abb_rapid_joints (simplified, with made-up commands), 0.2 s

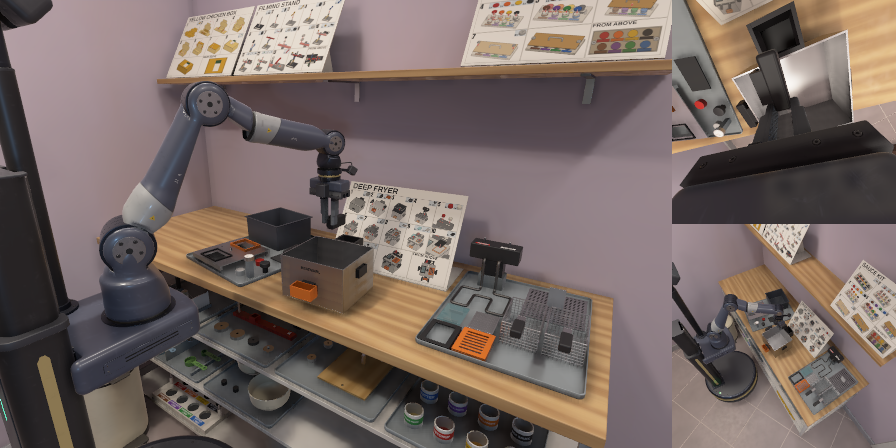R joints 26 38 64 0 77 -26, 532 -229 216, 0 0 -100, 1 -100 0, 21. Torso joints 505. Base. Camera -357 -882 563, 78 55 -31, 58 -82 0
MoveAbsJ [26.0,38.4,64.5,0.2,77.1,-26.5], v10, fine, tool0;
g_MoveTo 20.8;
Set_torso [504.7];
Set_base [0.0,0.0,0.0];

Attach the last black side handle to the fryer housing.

MoveAbsJ [31.9,39.5,62.7,0.1,77.7,-33.5], v300, fine, tool0;
g_MoveTo 0.0;
Set_base [0.0,-0.1,0.0];
